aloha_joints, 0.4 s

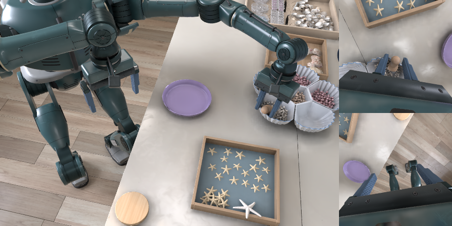R joints 121 9 -92 81 -60 97 -106, 416 22 220, 0 0 -100, 0 -100 0, 110. L joints 104 46 -108 45 112 -89 -76, 580 436 78, 4 -16 -99, -96 -27 1, 38. Torso joints 188. Camera 941 -145 797, -54 34 -77, 54 84 0
[1.817, 0.800, -1.892, 0.786, 1.958, -1.562, -1.334, 0.35, 2.105, 0.156, -1.601, 1.419, -1.054, 1.699, -1.854, 1.00, 0.188]

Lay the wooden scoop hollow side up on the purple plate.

[1.816, 0.800, -1.891, 0.785, 1.958, -1.562, -1.334, 0.29, 2.105, 0.156, -1.601, 1.419, -1.055, 1.699, -1.854, 1.00, 0.188]
